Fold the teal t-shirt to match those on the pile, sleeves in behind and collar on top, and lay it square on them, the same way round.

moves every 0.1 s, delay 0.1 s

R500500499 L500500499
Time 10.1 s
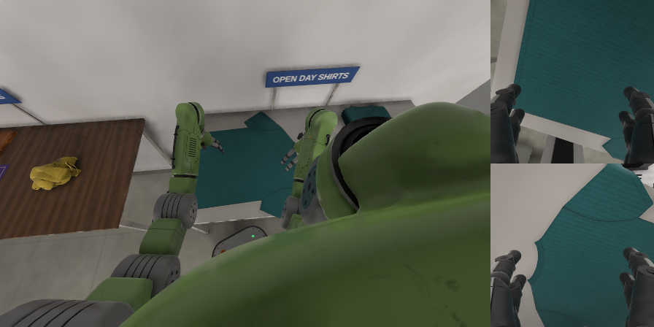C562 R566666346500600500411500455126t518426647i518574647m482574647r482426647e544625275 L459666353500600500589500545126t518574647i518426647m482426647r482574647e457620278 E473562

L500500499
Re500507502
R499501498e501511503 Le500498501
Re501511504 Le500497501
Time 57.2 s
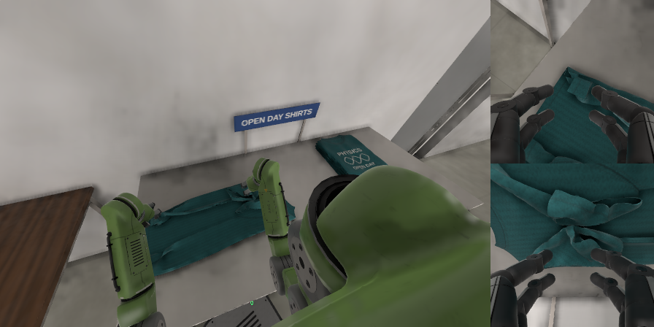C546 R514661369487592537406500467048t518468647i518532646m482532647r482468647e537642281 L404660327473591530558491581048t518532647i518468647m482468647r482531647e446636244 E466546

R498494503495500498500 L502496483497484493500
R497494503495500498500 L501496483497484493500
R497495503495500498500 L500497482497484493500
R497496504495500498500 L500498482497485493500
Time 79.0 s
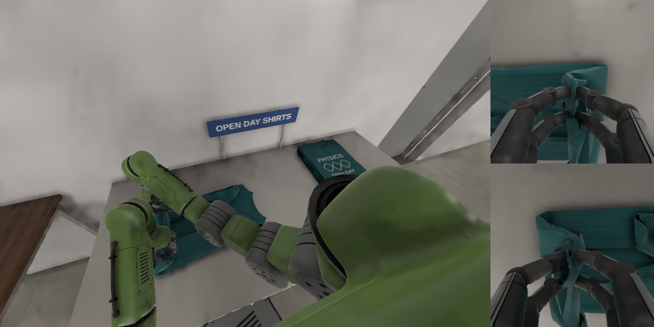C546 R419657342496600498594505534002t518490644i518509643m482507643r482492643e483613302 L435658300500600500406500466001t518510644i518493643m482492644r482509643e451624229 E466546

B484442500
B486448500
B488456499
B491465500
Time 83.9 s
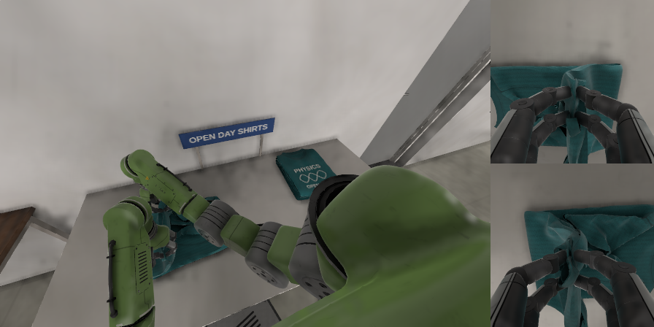C546 R419656342496600498594505534002t518490644i518509643m482507643r482492643e485613304 L435656300500600500406500466001t518510644i518493643m482492644r482509643e454623230 E466546

R501480500e499478501 L501481499e500479501
R501484499e500480501 L501484500e500482501
R501490499e501484500 L501490500e500488501
Re500493501
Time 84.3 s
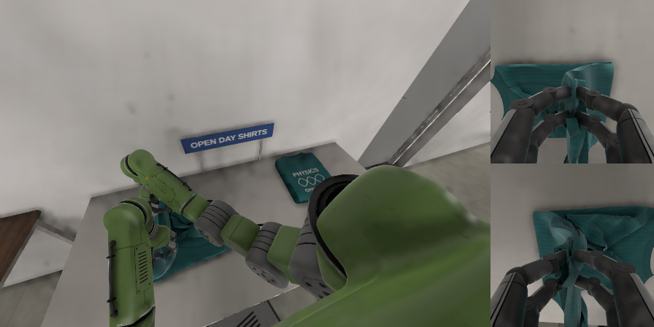C546 R419656342495600498594505534002t518490644i518509643m482507643r482492643e486613304 L435656300500600500406500466001t518510644i518493643m482492644r482509643e454623230 E466546

Re500498500 L501501499e500499501
hold
hold
hold
hold
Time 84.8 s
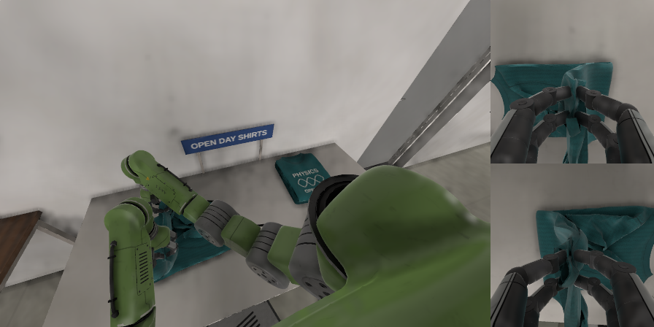C546 R419656342496600498594505534002t518490644i518509643m482507643r482492643e486612304 L435657300500600500406500466001t518510644i518493643m482492644r482509643e454623230 E466546

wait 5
R505504502 L505504501
R510508504500500501500 L510508504
R513510505 L513510506e502502502
R515511506500500501500 L515511506
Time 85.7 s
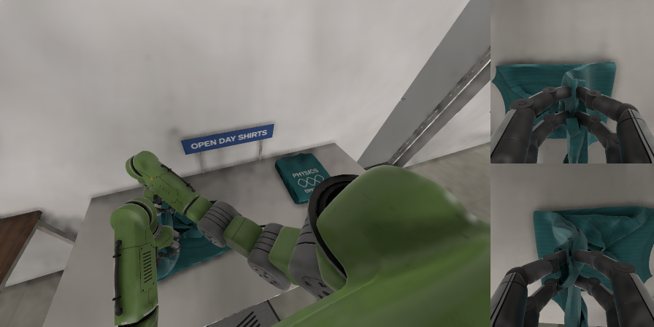C546 R421659343495600498594506534002t518490644i518509643m482507643r482492643e487613304 L437659301500600500406500466001t518510644i518493643m482492644r482509643e454624231 E466546

R516513507500500501500 L516513506
R517515507 L517514507e502505504
R517515508499500501500 L517515508e503501503
R518517509e506504502 L518516508e503505505
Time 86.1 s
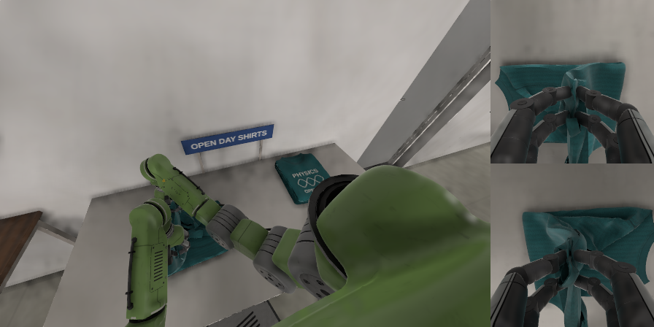C546 R427665346494600497594507534002t518490644i518509643m482507643r482492643e492618304 L444665304500600500406500466001t518510644i518493643m482492644r482509643e455627232 E466546

R519518509500500502500 L519517508
R520518509 L520518508
R521519508500500502500e514518500 L520519509e502505504
R520519508 L520519509
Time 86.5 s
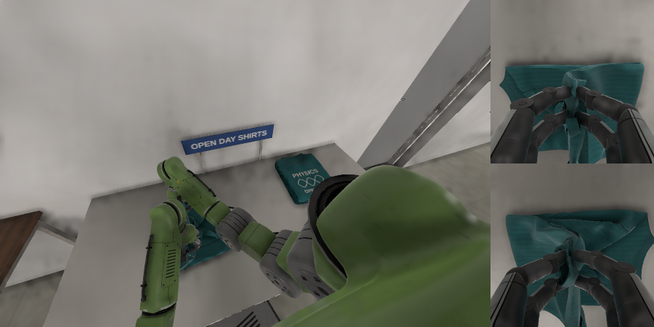C546 R435672350491600497594509533002t518490644i518508643m482507643r482492643e499622304 L451672308500600500406500466001t518510644i518493643m482492644r482509643e456630234 E466546

R519519508499500502500 L520519508
R519519509499500503500 L519519508
R519520508 L518520507
R518519507500500502500 L518519507
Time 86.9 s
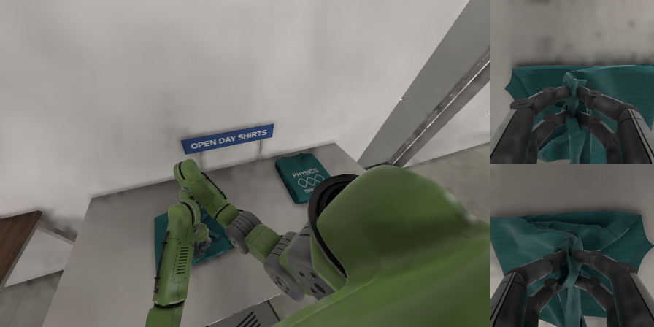C546 R443679354488599495593513533002t518490644i518508643m482507643r482492643e505628304 L459680312499600500406499466001t518510644i518493643m482492644r482509643e458632236 E466546

R516518507500500503500 L517519506
R516518507499500503500 L516518506
R515517506499500502500 L514517505
R514515506500500502500 L513515505
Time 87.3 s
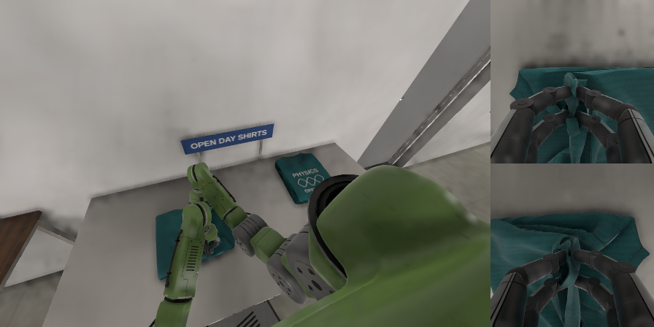C546 R450687358484599494593517533002t518490644i518508643m482507643r482492643e510632303 L466687315499600500406499466001t518510644i518493643m482492644r482509643e459635239 E466546

R512514504500500502500 L512514504
R511513504500500502500 L511513504
R510511503500500502500 L509512503
R508509503 L508510502
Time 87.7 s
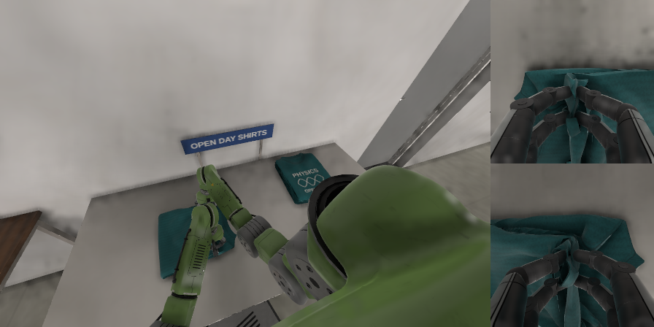C546 R455693360481598493592520533002t518490644i518508643m482507643r482492643e514634303 L471693318499600500406499466001t518510644i518493643m482492644r482509643e461637241 E466546

R504506501 L505506501
R501502500500500500500
hold
R500500499
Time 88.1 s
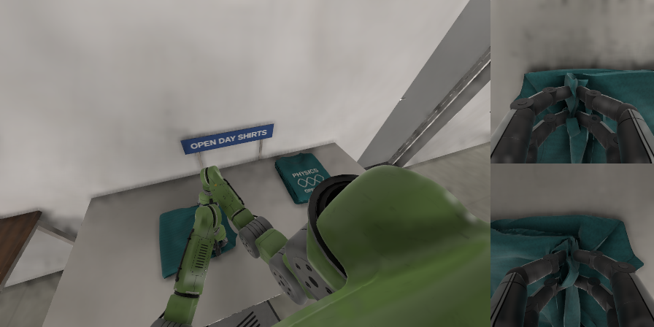C546 R456695361480598493592521533002t518490644i518508643m482507643r482492643e515635303 L473695318500600500406500466001t518510644i518493643m482492644r482509643e461637242 E466546

hold
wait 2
R499501499 L500501498
hold
hold
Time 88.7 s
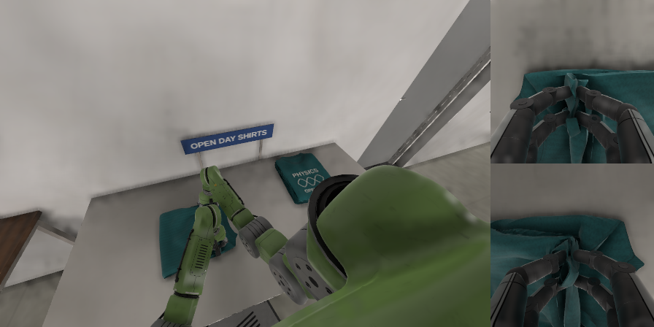C546 R456695360481598493592521533002t518490644i518508643m482507643r482492643e515635303 L473695318500600500406500466001t518510644i518493643m482492644r482509643e461637242 E466546

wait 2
R501500499t501523487i500468480m500468480r500532480 Lt500477487i500532479m500533479r500467479e500504503
R502500499t501520490i500472484m500472484r500528484 L502501500t500480489i500528483m500529483r500471483
R503500500t500515494i500479490m500480490r500521490 L503500500t500485493i500520489m500522489r500478489
R503501500t500503499i500496499m500496499r500504499 L503500500t500498499i500504498m500505498r500495498
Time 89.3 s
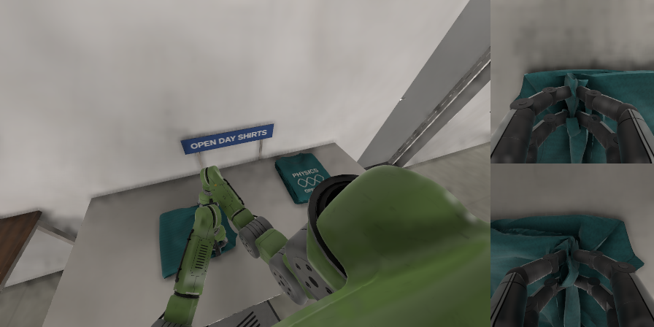C546 R456695360481598493592521533003t518489644i518508643m482507644r482491644e515635303 L473695318500600500406500466001t518510644i518493643m482491644r482509644e461638242 E466546

R503501500t500493502i500510503m500510503r500491503 L502501500t500508502i500489503m500491502r500509502
R503501500i500509503 L502501500t500507502m500491502r500509502
R502500500t500488501i500515502m500516502r500485502 L503501500t500512502i500484503m500485503r500514503
R502500500t500496501i500505501m500506501r500495501 L503501500t500504500i500494501m500494501r500506501
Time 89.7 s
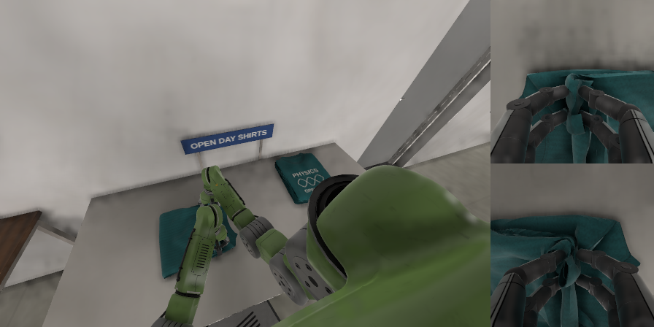C546 R458695361480598493592521533015t518484646i518515646m482514646r482486646e515635303 L474695318500600500406500466014t518516646i518486646m482486645r482515645e462638242 E466546

R502500500t500494500i500506500m500507500r500493500 L503500500t500507500i500493500m500493500r500507500
R503501499t500498500i500502500m500503500r500497500 L502500500t500502500i500498500m500498500r500502500
R503501499t500494500i500507500m500507500r500493500 L502501500t500506500i500494500m500494500r500506500
R503501500 L503501500i500495500
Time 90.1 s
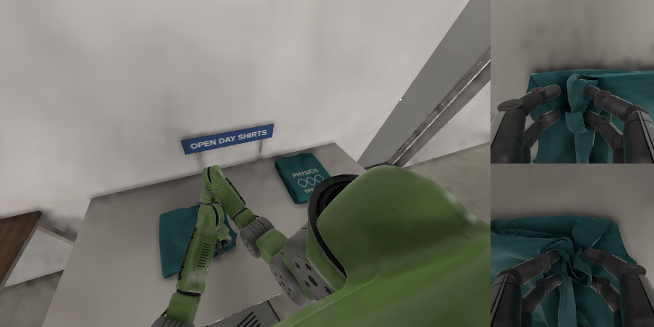C546 R459695361480598493592521533030t518477647i518523647m482523647r482477647e516635303 L475695319500600500406500466031t518524647i518477647m482477647r482523646e462637243 E466546

R502500500i500504500
R502499500 L502500499
R502495500 L502496499
R502491499 L501491499
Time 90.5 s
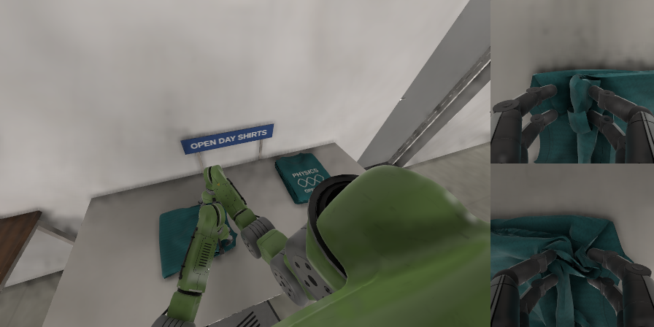C546 R460694362480598493592521533039t518472647i518528647m482528647r482472647e516635303 L476695319500600500406500466039t518528646i518472647m482473647r482527646e462637243 E466546

R502488499500500499500 L500487499500501500500
R502485500 L500485499
R501484500500500499500 L499485499
R501484499 L500484499
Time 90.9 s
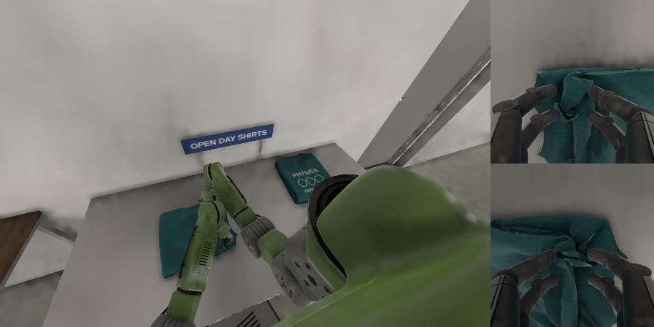C546 R460689362481598493592520533040t518472647i518528647m482528647r482472647e516634303 L476690319500600500406500467040t518528646i518472647m482472647r482528646e463636243 E466546

R501485499500500499500 L500484499
R501484499 L500485499
R500486499500500498500 L500487499
R499489499501500498500 L500489499
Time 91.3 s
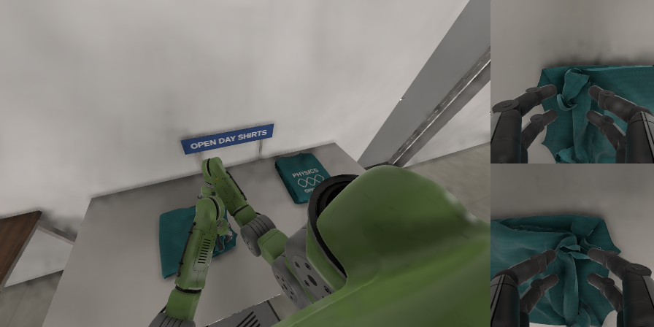C546 R461682362482598494592519533040t518472647i518528647m482528647r482472647e516632303 L476683319500600500406500467040t518528646i518472647m482472647r482528646e463634244 E466546

R499493499 L500494499499500499500
hold
L500501499500500500500
hold
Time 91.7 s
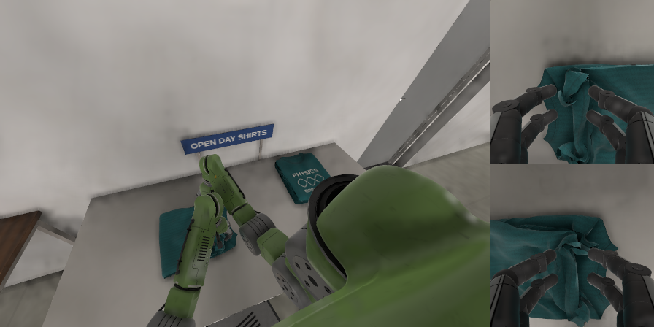C546 R461679362484599494593517533040t518472647i518528647m482528647r482472647e515631304 L476679319501600499406500467040t518528646i518472647m482472647r482528646e463633245 E466546

hold
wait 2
R496497498501501499500 L497497498
R492493496503501498500 L493493496
R487491495504501498500 L487491494500501500500
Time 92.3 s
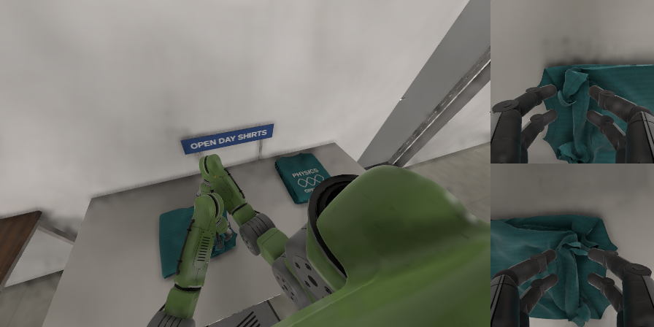C546 R460679362484599495593517533040t518472647i518528647m482528647r482472647e515631303 L476679319500600500406500467040t518528646i518472647m482472647r482528646e462632245 E466546

R483491493503501498500 L483491492
R476491492503501498500 L477492490
R471492490503501498500 L473493489500501500500
R467493489503501498500 L469494487
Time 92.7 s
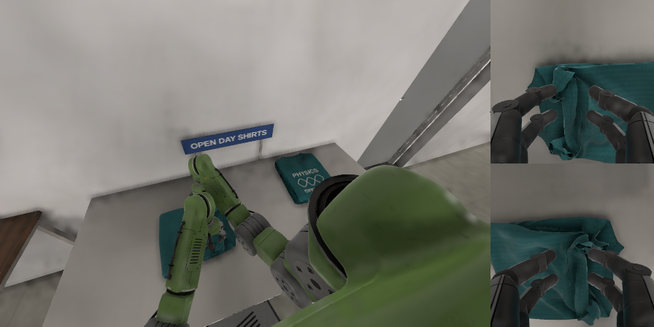C546 R453675360487599500594512532040t518472647i518528647m482528647r482472647e511629303 L469675316500600500405500468040t518528646i518472647m482472647r482528646e460631242 E466546

R465494489504501498500 L466494486
R462495488 L464495485
R459495487503500499500 L462496484
R458496486503500499500 L461497484500501501500
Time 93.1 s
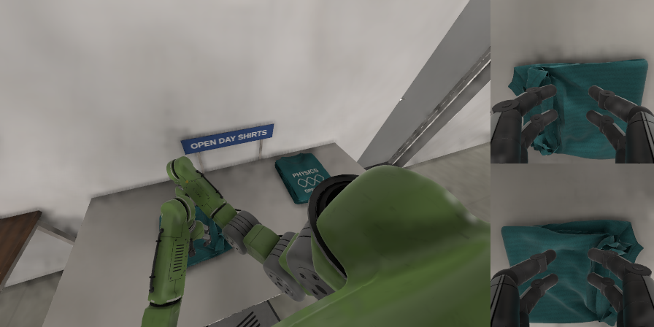C546 R438672356491599504595508531040t518472647i518528647m482528647r482472647e502626303 L455672311501600500405501468040t518528646i518472647m482472647r482528646e457630236 E466546

R458496486503501499500 L460497484
R459497487503501499500 L461498484
R460498488503500499500 L463499484
R463499488503500499500 L465500485
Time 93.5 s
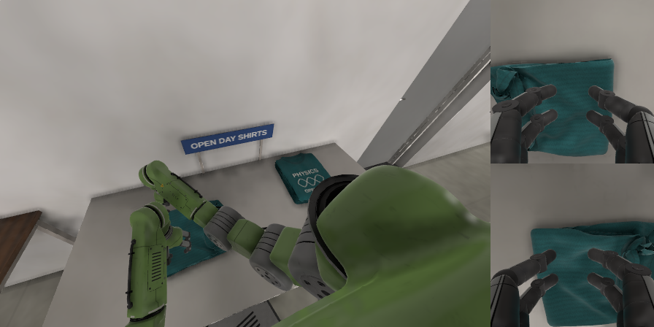C546 R420670350493599509595504531040t518472647i518528647m482528647r482472647e489619303 L438671304501600500405501469040t518528646i518472647m482472647r482528646e454629231 E466546

R465499489502501500500 L467500486
R468499490502501500500 L471500488499501501500
R473499492 L475500490
R485500495 L485500494
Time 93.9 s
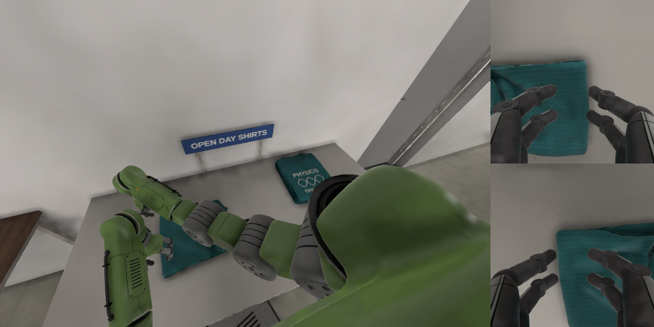C546 R405670346496599512595501530040t518472647i518528647m482528647r482472647e477609303 L423670298501600500405501470040t518528646i518472647m482472647r482528646e452628230 E466546

R496500498 L496500498
hold
hold
hold
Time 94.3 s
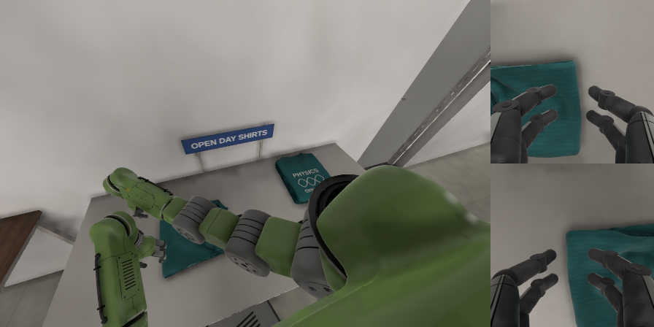C546 R401670345495599512595501530040t518472647i518528647m482528647r482472647e473605303 L419670297500600499405500470040t518528646i518472647m482472647r482528646e451628230 E466546

L501501499
R501501500
R502501501
hold
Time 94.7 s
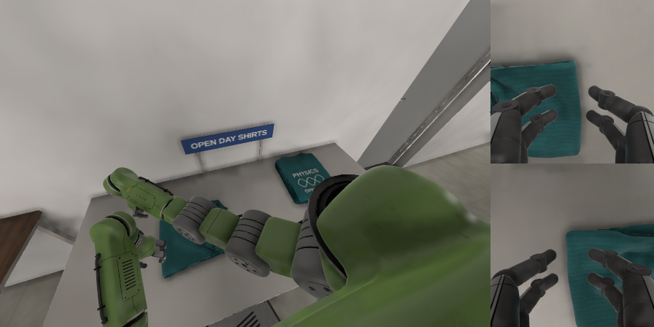C546 R400670345495599512595501530040t518472647i518528647m482528647r482472647e473606303 L419670297500600499405500470040t518528646i518472647m482472647r482528646e451628230 E466546

hold
hold
R501502499 L501503500
R501508499e499505500 L501509500e499508502
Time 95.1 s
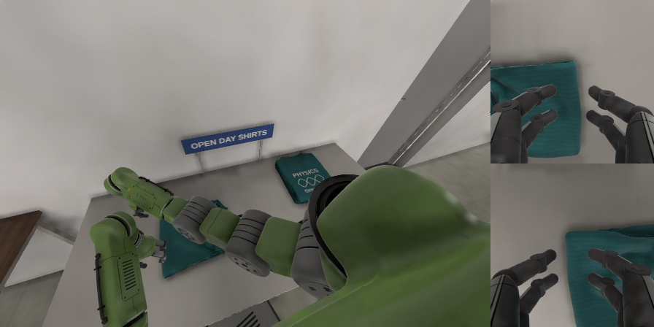C546 R401670345495599512595501530040t518472647i518528647m482528647r482472647e473606303 L419670297500600499405500470040t518528646i518472647m482472647r482528646e451628230 E466546

R501517499e499514500 L501516500e499517501
R502524500e499523501 L501524499e499524501
R501527500e499524501 L501528500e499525501
R501529500e499523501 L501529500e499526501
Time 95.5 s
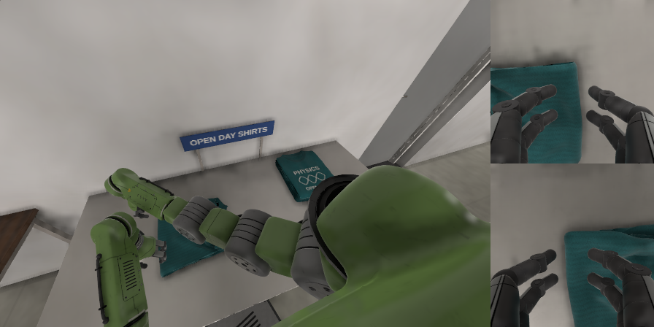C546 R401671345495599512595501530040t518472647i518528647m482528647r482472647e473605303 L419671297500600499405500470040t518528646i518472647m482472647r482528646e451628230 E466546

R501527499e499522500 L502528500e500525501
R502523499e499521500 L502524499e500522501
R502517499e499519500 L501517499e499518501
R502508500e499512501 Le499510502
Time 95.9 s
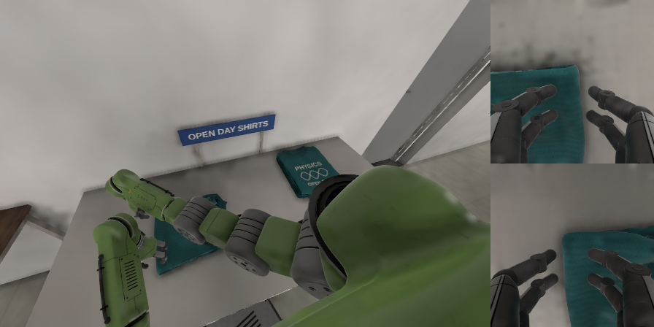C546 R401672345495599512595501530040t518472647i518528647m482528647r482472647e473605303 L419673297500600499405500470040t518528646i518472647m482472647r482528646e451629229 E466546

hold
hold
hold
hold
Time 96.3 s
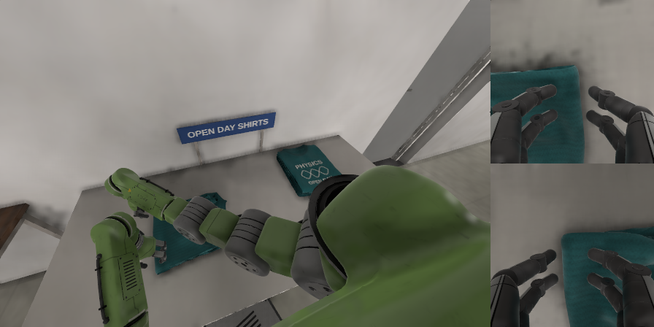C546 R401671345495599512595501530040t518472647i518528647m482528647r482472647e473607303 L419671297500600499405500470040t518528646i518472647m482472647r482528646e451629230 E466546

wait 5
R501504499501500499500 L502505500501500499500
R501507499 L502508500501501498500
R501510498501499498500 L502510500501501497500
R500511499501499497500 L503511501502501496500
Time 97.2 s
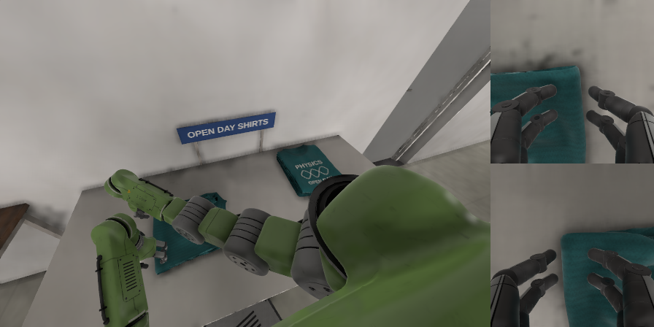C546 R401672345496599513595500530040t518472647i518528647m482528647r482472647e473606303 L419673297502600500404502471040t518528646i518472647m482472647r482528646e451630230 E466546

R500512499501499497500 L503513501502502496500
R501512498502499497500 L502513500502502496500
R501513498e487475502 L501513499502501496500
R501512499501499499500e488474504 L501512499502501498500
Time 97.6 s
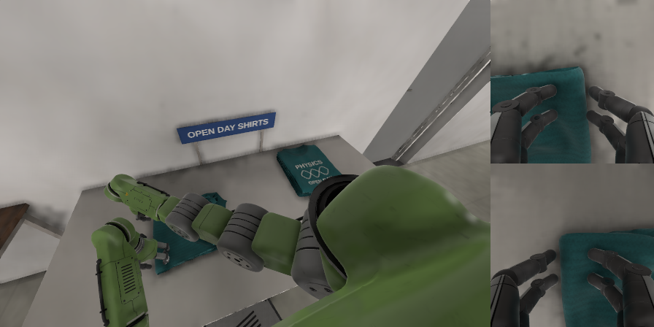C546 R401677345501599515595495531040t518472647i518528647m482528647r482472647e469602303 L420678297508600502404508473040t518528646i518472647m482472647r482528646e451633229 E466546

R502510499e494486503 L501511500501501499500
R503510499500500500500e499499501 L502511500
R503506500e502504500 L501508500
R503506499 L501507499
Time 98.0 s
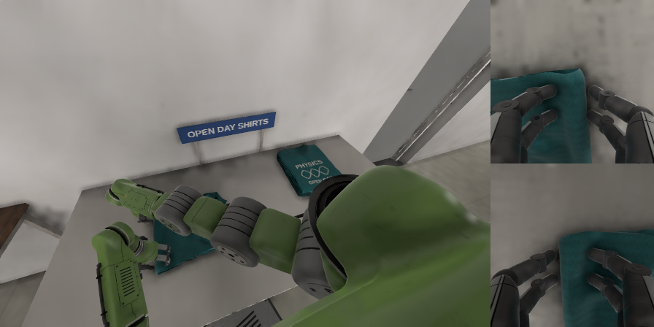C546 R401681345502599516594493532040t518472647i518528647m482528647r482472647e466594304 L420681297510599504404511474040t518528646i518472647m482472647r482528646e451634229 E466546

R503505499e504506499 L501505499m500499500
hold
hold
hold
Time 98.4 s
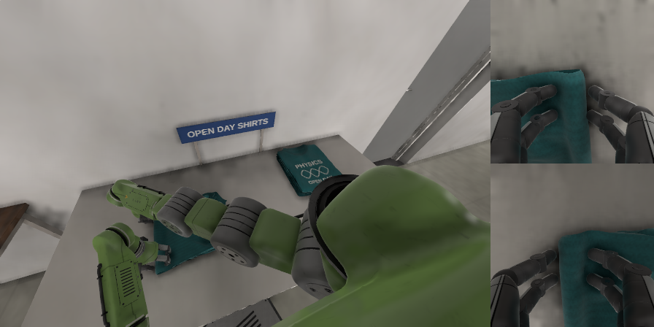C546 R401681345502599516594493532039t518472647i518528647m482527646r482472647e466596304 L420682298511599504404511474040t518528646i518472646m482473646r482528646e450635229 E466546

Rm500502501
Li500500501
Lm500498501
hold
Rm500503502
Li500500501
Ri500500499
Rm500503501
Li500500501
hold
Ri500500501m500504501
hold
hold
hold
Rm500504501
hold
hold
hold
Rm500504501 Lm500498501
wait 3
Ri500500499
hold
hold
Rt500502500m500501501r500501500 Li500501500m500501500r500499500
Rt500505498i500494499m500494499r500507498 L502504500t500495499i500508498m500508498r500493498
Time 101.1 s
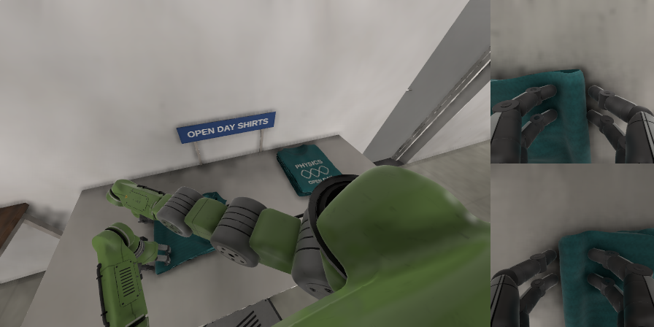C546 R401681345502599516594493532040t518472647i518528646m482528646r482472647e467596304 L420682298511599504404512474040t518528646i518472647m482472647r482528646e450635229 E466546

Rt500501500i500498501m500498501r500502500 Lt500499500i500501500m500501500r500499500
Ri500499501m500499501 Lt500495499i500508498m500508498r500492498
Rt500500501r500499501 Lt500500501i500499501m500500501r500501501
R502504500t500502500i500497500m500498500r500503500 L501504499i500500501m500501500r500499500
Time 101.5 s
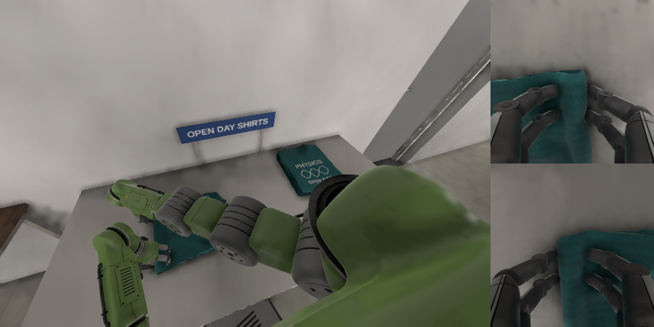C546 R401681345502599516594493532036t518474647i518526646m482526646r482475646e466596304 L420682298511599504404512474034t518525646i518475645m482475646r482524646e450635229 E466546

Rt500509498i500488497m500488497r500513497 Lt500492498i500511498m500512497r500489497
Rt500501500i500499500m500499500r500501500 Lt500484495i500521494m500522493r500478493
Rt500505498i500494498m500494499r500506498 L501504500t500485495i500522493m500522493r500479493
R501503500t500508498i500490497m500489498r500510497 Lt500490497i500517495
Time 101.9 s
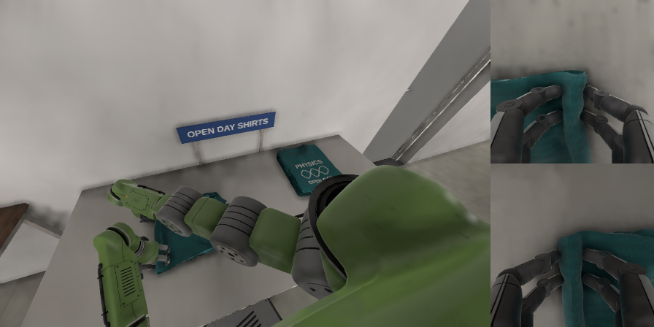C546 R401682345502599516594493532024t518479646i518520645m482521645r482481646e466596305 L420682298511599504404512474019t518517644i518482644m482484644r482515643e450635229 E466546

L501503499t500496500i500507499m500509498r500493499
R502503500t500504499i500494499m500492499r500506499 Lt500499501i500501501m500505500r500497501
R502503500i500499501m500496500r500501501 L501503499t500500501i500499501m500503500r500499501
Rt500500501i500501502m500499501r500499502 Lt500500501i500499502m500501501r500499501
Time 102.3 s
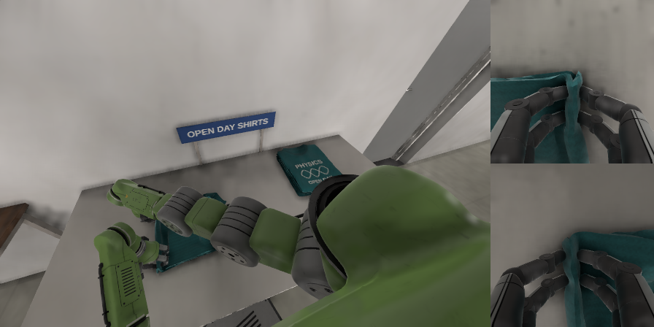C546 R401681345502599516594493532012t518485644i518513644m482516644r482488643e467597304 L421682298510599504404511474008t518513644i518489643m482488644r482512644e450635229 E466546

Rt500500501i500501501r500498501 Li500498502m500501500r500499500
Rt500499501i500501501m500500501r500498501 L502504499t500501500i500498502m500500501r500500501
Rt500498501i500503501m500501501r500497501e499494501 Lt500503501i500495502m500497501r500503501
R502504501t500496501i500505501m500503501r500495501 L503504500t500505501i500493502m500494501r500505501
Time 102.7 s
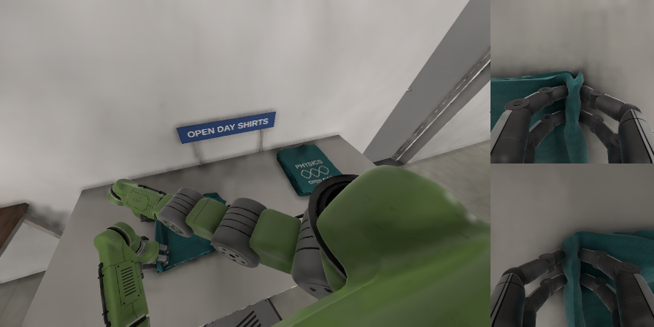C546 R401681345502599516594493532015t518484646i518515645m482517645r482485645e467597305 L421682298510599504404511474011t518515646i518488644m482487645r482514645e451635229 E466546

Rr500496501 Li500492503m500493502r500505501
Ri500504501m500504502r500497501 Lt500503500i500492502m500493501r500504500
Rt500501500i500501501m500503502r500500501 Lt500499500i500495503m500496502r500501500
Rt500503499i500496499m500499500r500504499 Lt500496499i500501501m500503500r500494499
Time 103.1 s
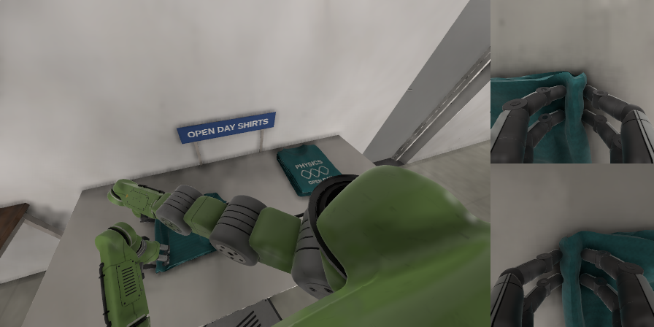C546 R401682345502599516594493532022t518480647i518519646m482517645r482480647e466595305 L421683298510599504404511474020t518520647i518484645m482483646r482519647e451635229 E466546

R503504501t500508498i500489497m500492498r500512496e504507499 Lt500492497i500507498m500509497r500488496
Rt500511496i500484494m500486495r500517493e504509499 Lt500489496i500513496m500515495r500483494
Rt500508497i500489496m500489497r500512496 Lt500492497i500510497m500511496r500489496
Rt500508497i500489496m500487496r500510497 L501504499t500493498i500510497m500512496r500489496
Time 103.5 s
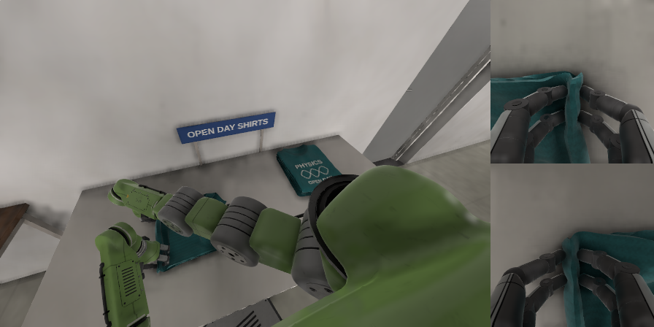C546 R401682345502599516594493532009t518487645i518512644m482514644r482488644e467597305 L421683298511599504404511474010t518514644i518488644m482487645r482512644e450635229 E466546

Rt500506498i500491497m500489497 L501504499t500493498i500511496m500513495r500488496
R502503500i500492497m500490497r500508497e503506499 Li500510497m500512496r500490496
Re503508499
Rt500510496i500485494m500483493r500515494 L501504499t500489496i500516494m500518492r500483493
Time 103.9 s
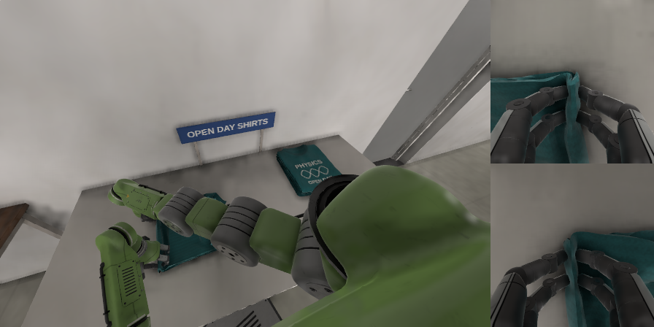C546 R401682346502599516594493532006t518488645i518510644m482513645r482489644e467598305 L421683298511599504404511474007t518512645i518489644m482488645r482511644e450635229 E466546

Rt500512495i500483492m500481492r500517492 L502504499i500516493
R502504500 Lt500490496i500515494
Rt500511496i500484493m500483493r500516493 L501504499t500491496i500514494m500516493r500486494
Rt500510496i500485494m500484494r500515494 Lt500492497i500512496m500514495r500488495
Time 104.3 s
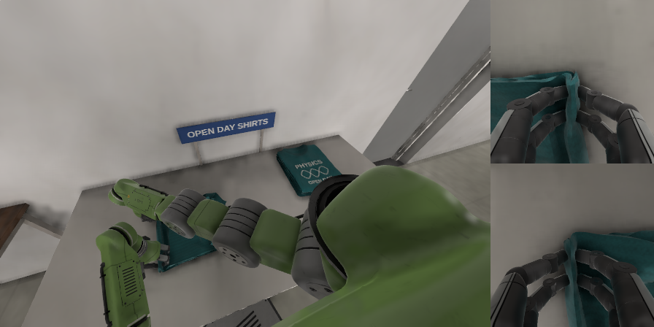C546 R401682346502599516595493532005t518489645i518510644m482511644r482490644e468599305 L421683298510599504404511474005t518511645i518490644m482488645r482510644e451635229 E466546

hold
Rt500517491i500475487m500474487r500525487 Lt500486493i500521490m500523489r500479490
R503504500t500519491i500474486m500473486r500526486 L502504500t500482491i500526487m500528485r500474486
Rt500527483i500463474m500462474r500537474 Lt500474484i500536476m500538474r500463475
R503504500t500528483i500462474m500462474r500538474e503506499 L502504499t500473484i500537475m500539473r500462474
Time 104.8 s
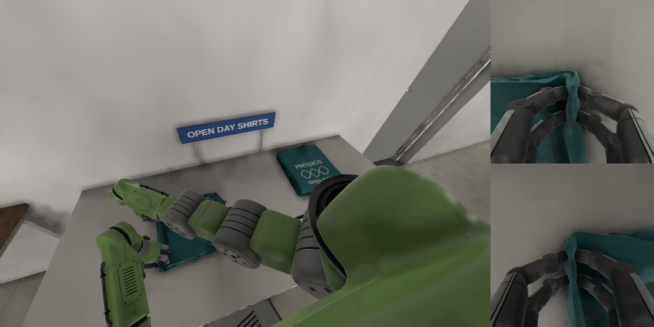C546 R402682346502599516594493532004t518490645i518509644m482511644r482490644e468600305 L422683299510599504404511474004t518511645i518490644m482489645r482510644e451635229 E466546

Rt500528482i500461472m500461472r500539472e503505500 L502504499t500472483i500538474m500540472r500461473
R503504500t500529481i500460471m500460471r500540471 Lt500471482i500540472m500541470r500460471
Rr500541471 L502504499i500540471m500541469r500459470
R503504500
